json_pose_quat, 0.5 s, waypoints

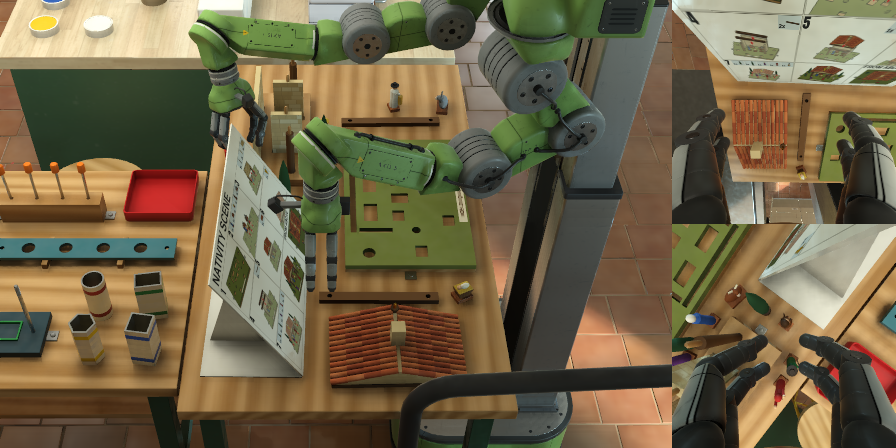R 579 -76 146, -20 23 -95, 79 61 -2, 34, tips 18 -25 146, 18 25 146, -18 25 146, -18 -25 146. L 409 298 208, 0 0 -100, 0 -100 0, 126, tips 18 74 147, 18 -74 147, -18 -74 147, -18 74 147. Base. Camera 392 1378 1383, -1 -70 -71, -100 0 1
{"right": {"position": [0.579, -0.076, 0.146], "rotation": [0.143, -0.438, -0.886, -0.059], "gripper": 0.034, "thumb": [0.018, -0.025, 0.146], "index": [0.018, 0.025, 0.146], "middle": [-0.018, 0.025, 0.146], "ring": [-0.018, -0.025, 0.146]}, "left": {"position": [0.409, 0.298, 0.208], "rotation": [0.000, -1.000, 0.000, 0.001], "gripper": 0.126, "thumb": [0.018, 0.074, 0.147], "index": [0.018, -0.074, 0.147], "middle": [-0.018, -0.074, 0.147], "ring": [-0.018, 0.074, 0.147]}, "base": [0.000, 0.000, 0.000]}

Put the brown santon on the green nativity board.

{"right": {"position": [0.563, -0.052, 0.100], "rotation": [0.138, -0.438, -0.886, -0.067]}, "left": {"position": [0.408, 0.299, 0.208]}}
